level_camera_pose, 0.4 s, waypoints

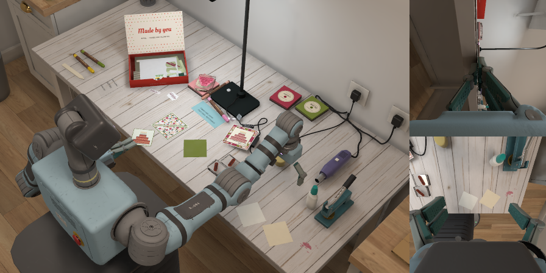R 247 1309 1020, 5 100 4, 69 0 -73, 120. L -289 1526 1324, 79 0 61, 0 -100 -1, 0. Camera 1527, 0 75 67, 100 0 0
R562827505505600504569500427120 L428881581579500561500400499000

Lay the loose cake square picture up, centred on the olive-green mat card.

L428878581579500561500400499000
